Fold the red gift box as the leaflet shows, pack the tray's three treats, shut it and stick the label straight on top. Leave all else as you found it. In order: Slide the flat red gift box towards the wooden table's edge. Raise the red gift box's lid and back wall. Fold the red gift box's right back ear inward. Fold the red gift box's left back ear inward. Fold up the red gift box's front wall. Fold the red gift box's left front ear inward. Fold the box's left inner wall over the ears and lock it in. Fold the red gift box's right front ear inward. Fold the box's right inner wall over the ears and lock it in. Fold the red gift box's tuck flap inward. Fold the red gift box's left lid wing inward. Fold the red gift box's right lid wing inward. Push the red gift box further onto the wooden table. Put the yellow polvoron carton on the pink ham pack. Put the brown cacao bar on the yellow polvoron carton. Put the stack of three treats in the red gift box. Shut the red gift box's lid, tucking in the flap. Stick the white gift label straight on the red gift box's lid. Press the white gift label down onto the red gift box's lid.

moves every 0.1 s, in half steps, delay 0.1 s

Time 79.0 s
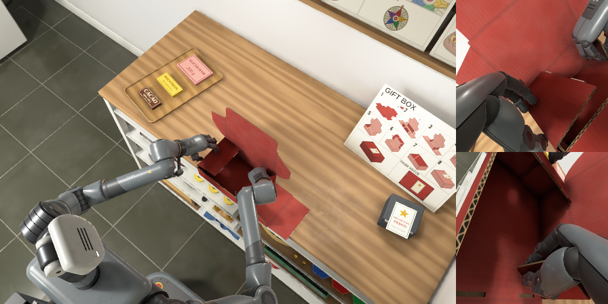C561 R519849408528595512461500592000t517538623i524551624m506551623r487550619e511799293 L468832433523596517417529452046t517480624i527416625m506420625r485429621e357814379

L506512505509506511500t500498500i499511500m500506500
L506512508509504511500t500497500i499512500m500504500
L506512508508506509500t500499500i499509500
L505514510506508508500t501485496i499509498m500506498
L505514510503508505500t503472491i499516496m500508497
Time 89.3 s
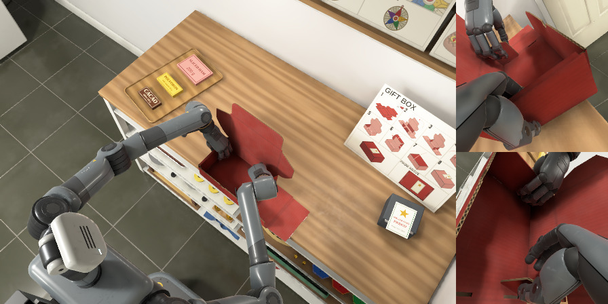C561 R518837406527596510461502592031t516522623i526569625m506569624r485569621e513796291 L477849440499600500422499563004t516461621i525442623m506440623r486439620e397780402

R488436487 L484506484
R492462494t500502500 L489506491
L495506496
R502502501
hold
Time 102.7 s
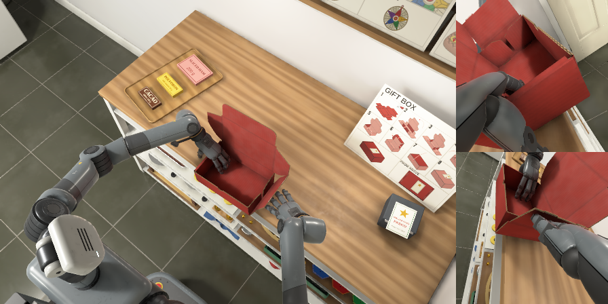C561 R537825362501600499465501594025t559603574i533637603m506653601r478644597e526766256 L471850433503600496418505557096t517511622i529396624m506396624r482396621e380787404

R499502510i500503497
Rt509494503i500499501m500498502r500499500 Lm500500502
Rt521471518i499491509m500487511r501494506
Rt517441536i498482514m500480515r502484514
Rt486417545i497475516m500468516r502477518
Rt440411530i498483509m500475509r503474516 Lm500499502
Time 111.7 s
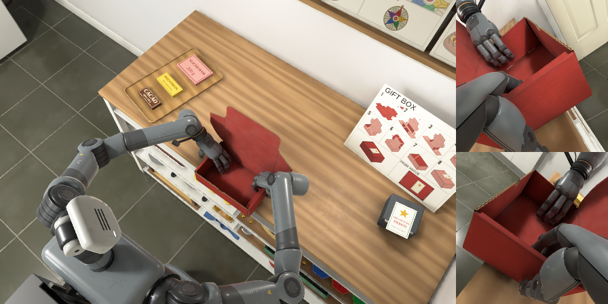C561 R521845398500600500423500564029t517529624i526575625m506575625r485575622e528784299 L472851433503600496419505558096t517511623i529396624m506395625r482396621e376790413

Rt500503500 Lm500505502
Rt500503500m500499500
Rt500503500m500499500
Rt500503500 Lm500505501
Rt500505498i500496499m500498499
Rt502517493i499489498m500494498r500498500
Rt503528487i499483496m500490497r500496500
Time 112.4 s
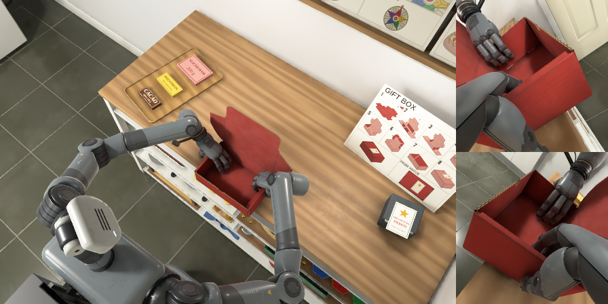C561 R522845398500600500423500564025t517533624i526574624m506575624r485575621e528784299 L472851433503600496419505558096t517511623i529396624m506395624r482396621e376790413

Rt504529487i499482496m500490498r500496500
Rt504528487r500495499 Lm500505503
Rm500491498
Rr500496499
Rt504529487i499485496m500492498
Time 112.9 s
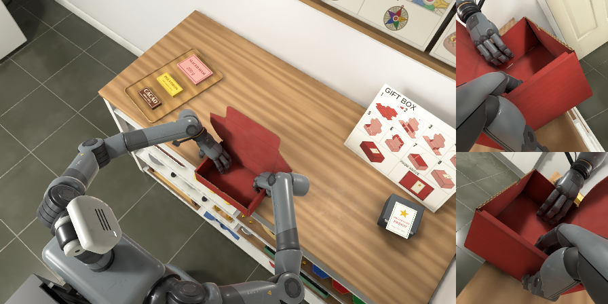C561 R522845398500600500423500564016t517537622i526569624m506571624r485571620e528784299 L472851433503600496419504558096t517511622i529396624m506396624r482396621e376790413

hold
Rt504528487i499486496m500493498r500497500
Rr500497500
Lm500503503
Rt505525487i499488496m500495499r500497500 L493528502
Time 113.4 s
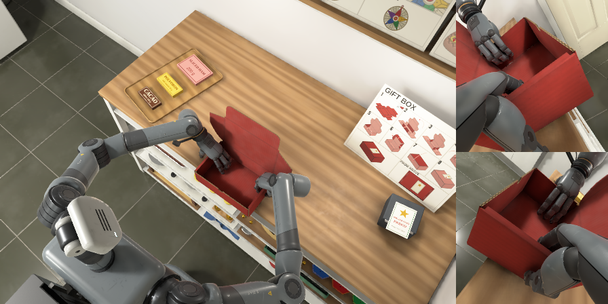C561 R523845397500600499423501564004t516543621i525563623m506565622r486567620e528784299 L472851433503600496419504558096t517511623i529396624m506397624r482396621e376790413

hold
R492500512r500497500 Lm500502502
Rt505526487 Lm500502502
R494500510
R494502510i499490497r500497499
R494514510 Lm500501501
R492528509
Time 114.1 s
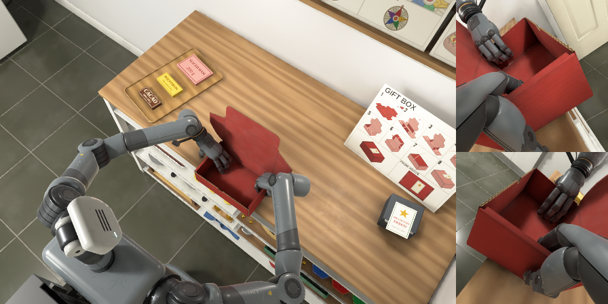C561 R523845397500600499423501564004t517542622i525562623m506564623r486565620e528784299 L472851433503600496419505558096t517511623i529396624m506396625r482396621e376790413

R494540508t505527486i499488496 L497528500
R494550508
R494550508
Ri499489496 L496528502
Rr500498500
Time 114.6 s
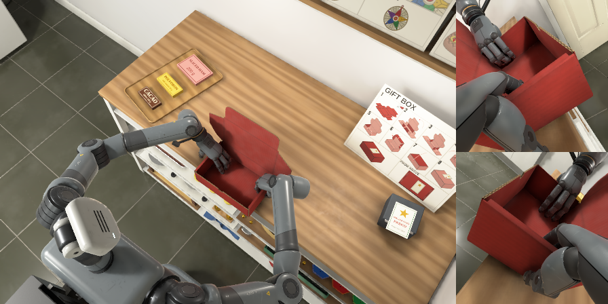C561 R523848398500600501423500564004t517542621i525562623m506563622r486564620e527785300 L472851433502600497418504558096t517511623i529396624m506396624r482396621e376790413

Lm500501502
R504506508499500502500
hold
hold
R499508507t504526486r500496499 L497528500
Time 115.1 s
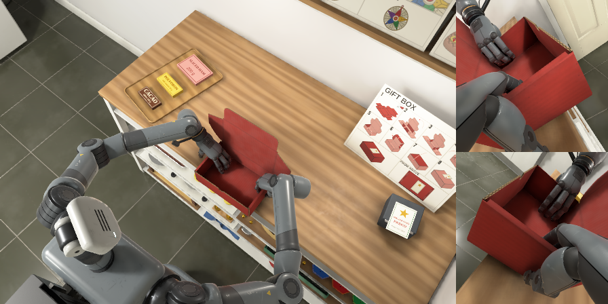C561 R523848398500600501423499564004t517543621i525562623m506564623r486565621e528785299 L472851433503600496418504558096t517511623i529396624m506395624r482396621e375790413

R500508506 L498528499
R503504505 L498528499501502511500m500503502 B500500500
hold
hold
R500504506
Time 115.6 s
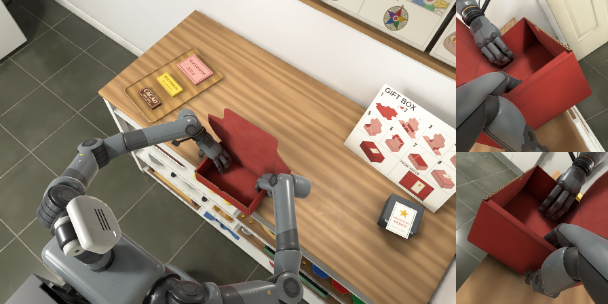C561 R523848398500600501423499564004t516543621i525563623m506564623r486565621e528785299 L472851433503600496419504558096t517511623i529396624m506395624r482396621e376790413

R502504504
Lm500504502
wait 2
Rt504521490i499490496 L498500499t500498500i500504500m500504501r500503500
Rt501508497i500496499m500498499r500499500 L498470499t500493501i499510501m500508501r501508500
Rt500499500i500501500m500501500r500501500 L502430501t500488501i499513501m500511500r501512500
Rt500499500i500501500m500501500r500501500 L497404503497498500500t500486500i499512500m500510499r501512500
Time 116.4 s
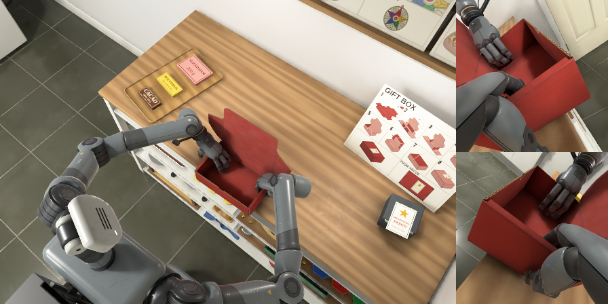C561 R524848398500600501423499564005t516543621i525563623m506565623r486565621e528785299 L472848433500600496419502558091t517507623i528401625m506399625r483400621e375789413

Rt500498500i500502500m500502500r500502500 L492412506488490492500t500489500i499510500m500510499r501512500
R498502499t500498500i500502500m500502500r500502500 L488432514479484485500t500495500i500503500m500511500r500505500
R493492502497500500500t500493500i500505500m500505500r500505500 L487454518473482482500t500494500i500504500m500505500r500505500
R487474502t500482501i501512501m500511501r499510500 L487468518473482482500m500505500r500504500
R486442498t500477502i502517501m500516501r499512500 L487476515474482481500t500492500i500503500m500501500
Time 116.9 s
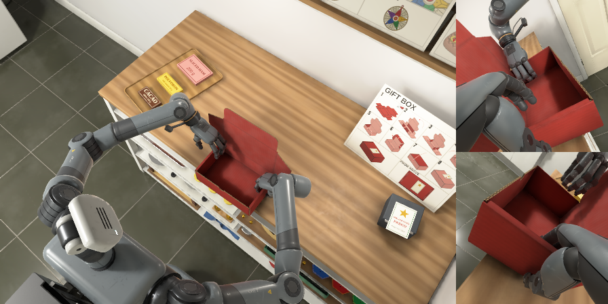C561 R523847398500600500423500564013t516538622i525567623m506568623r485569621e528785299 L470828435510598483414517548061t517492624i527414625m506415625r484414621e369785415

R490416494t501479502i501515501m500514501r499512500 L487480512473480480500t500499500i500501500m500502500
R490404499500506500500i501507501m500507501r499506500 L485482511473480480500t500493500i500504500m500503500e472514487
R488410511499512502500t500493500i500501500m500501500r500502500 L485484511474482481500t500502500i500501500m500501500
R479436519499522502500i500497500m500498500 L486488514474482481500
R466464521499530502500 L485490511474480481500
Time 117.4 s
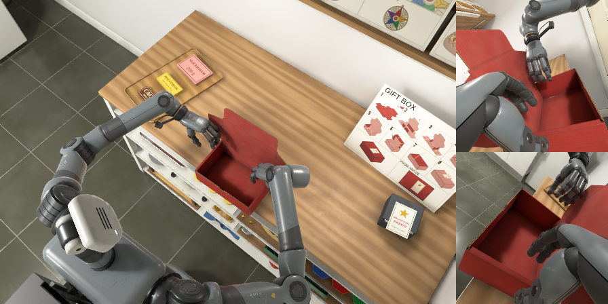C561 R520826399500600500426500568055t517513624i527584625m506585625r484583621e531778297 L467821438532588464413542525050t517485624i527419625m506418625r484418621e361789412

R459484518499534502500 L485488508474480481500
R457494516499534502500 L484488507474482481500
R457504516499534502500 L486488507474482481500
R456512518500536503500 L488486508474482481500
R456522518500536503500 L488486508473482480500
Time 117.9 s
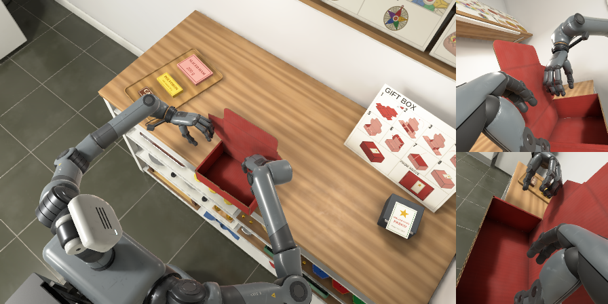C561 R509821404498600498451501587055t516511624i527582625m506583625r484583621e531778296 L464817440554569452420560497054t517489624i527418625m506418625r484418621e355796405

R457534516499534502500e489524507 L489486509473480480500
R466556513500526500500 L491482511474480481500
R475578511500520500500 L492476509474482481500e487520476
R486594504 L495470509474482481500e487518476
R497594500 L499464510474480481500e491518474
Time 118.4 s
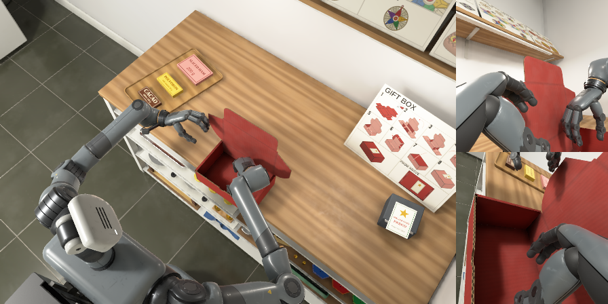C561 R499834408496600498477501597055t516511624i527582625m506583625r484583621e527786298 L462811443574545450436569467054t517489624i527418625m506418625r484418621e351803398

R500572497 L507456511474480481500e497518476
R500544497 L514450514474482481500e504518483
R500530500 L529454519474482481500e520518488
R501526498 L544460522476480479500e533520492
R501526496 L551464520474480478500
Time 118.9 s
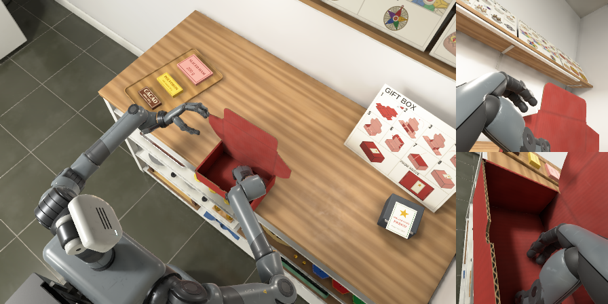C561 R498849409496600499478500598054t516511624i527582625m506581624r484583621e523793298 L465798447588518457457567440054t517489624i527418625m506418625r484418621e351808392

Ri500501500 L547470516476482482500
Rt501501500 L531482510485488490500
Rm500503501
Rm500503502 L502502504
hold
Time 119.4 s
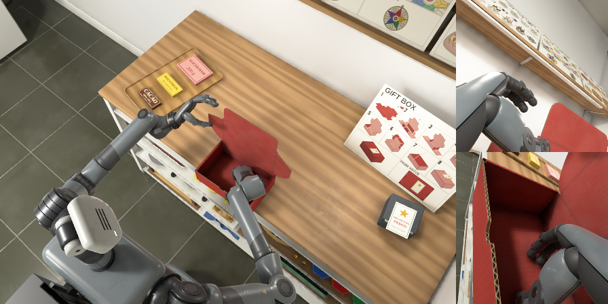C561 R498849409497600500478500598054t516510623i527582625m506581624r484583621e523793298 L474790450594500467473561425054t517489624i527418625m506418625r484418621e359812390

Rm500504502 L502502504
Rt501502501
Ri500502500 L503504505
Rm500505502 L505506507
Ri500499500 L505504507
Ri500499500m500506502
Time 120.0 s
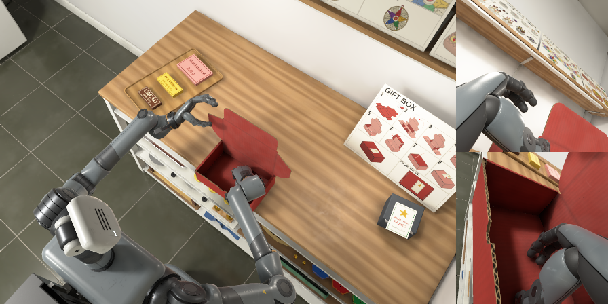C561 R498849409497600500478500597055t517511624i527583625m506581624r484583621e523793298 L474790451594500467474561425054t517489624i527418625m506418625r484418621e359812390

R502528494499502502500t501502500
hold
L510504503
Rm500507502 L530504502
L551504499
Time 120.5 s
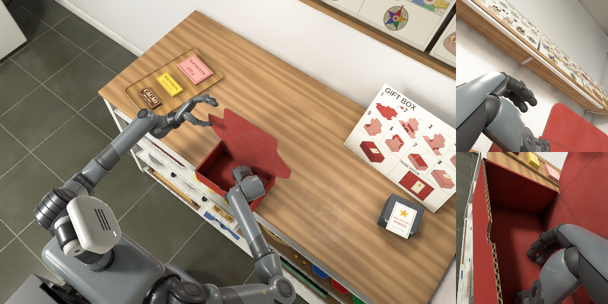C561 R498849409497600500478499598054t516511624i527582625m506581624r484583621e523793298 L475790451594500467474561425054t517489624i527418625m506418625r484418621e359812391

Rt502502500 L560502494
L560504491
L556504487e532498506
Rm500508503 L550502484503498500500e530500502
L526504491515498494500e534510487
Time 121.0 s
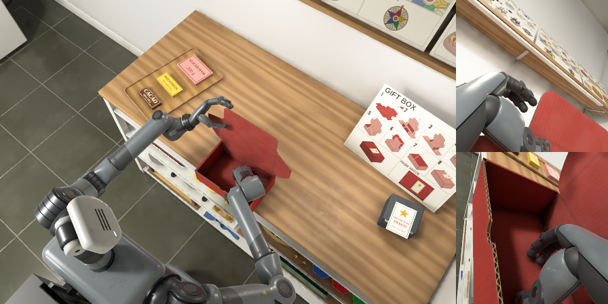C561 R498849409497600500478499598054t516511623i527582625m506581624r484583621e523793298 L489790448594500467473561425054t517489624i527418625m506418625r484418621e369812392

L505504497529500490500
R503528497t502502501 L494504500534500487500
Rm500509502 L494504500534500487500
L496504502534500487500
L496504502536500488500
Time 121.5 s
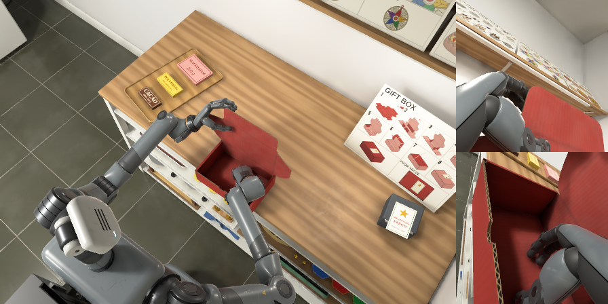C561 R498849409497600501478499598054t516511624i527582625m506581625r484583621e523793297 L491790445595500467481580443054t517489624i527418625m506418625r484418621e379814388

Rt503502500m500510502 L497504500536500488500
L497504500533502489500t499500500
L494504500534502487500
Rm500511502 L494506500536500488500e516484519
Rm500511501 L494508500536498488500t495499500
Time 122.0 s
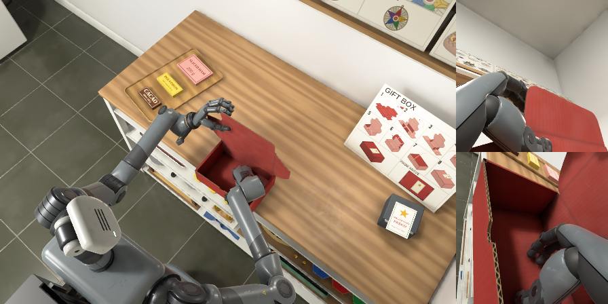C561 R498849409497600501478499598054t516511624i527582625m506581625r484583621e523793298 L489790444594499467491596474055t520489624i527418625m506418625r484418621e387812390

L494508500536498488500t493499499i500500499
L494510500539500488500t491499499
L496510502539500488500t490500499
L496512502539498488500t489501499
L495516503539498488500t487502499
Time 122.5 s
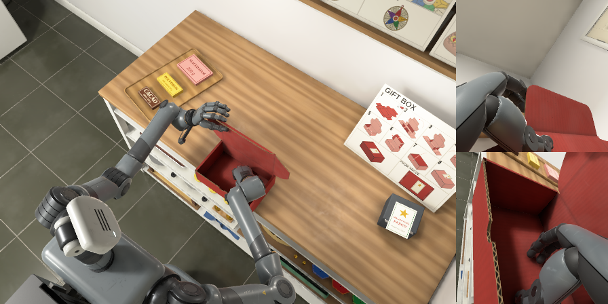C561 R499849408497600500478499598055t517512624i527582625m506584624r484583621e523793298 L486791442594499466503600506053t523487623i527418624m506418625r484418621e391808394

Rt502501500m500508502 L495518503539498488500i500500501
Rm500507502 L495522503539498488500t488505500
L493534502539498488500t490506500
Rt502500500m500506502 L495548503535498490500t491509500
L499562504517498496500t493511500
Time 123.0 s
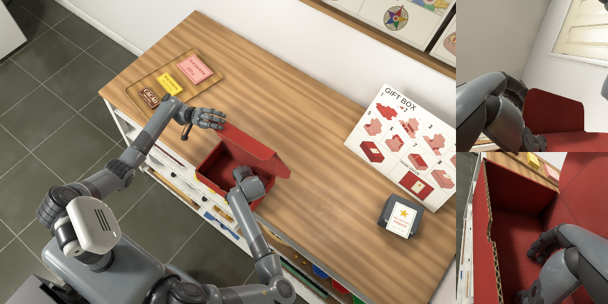C561 R499849408497600501478499598055t517512623i527582625m506584625r484583621e523793298 L484795440594499467515591540048t514482623i527417625m506418625r484418621e395802400

L504564508500500503500t495513500i500502500
Rm500505502 L505544510t498513500i500504500
L505520507t499512499
Lt503504500i500501500r500502500
R501528496 L505500507497500503500t504493500i500502500m500502500r500503500
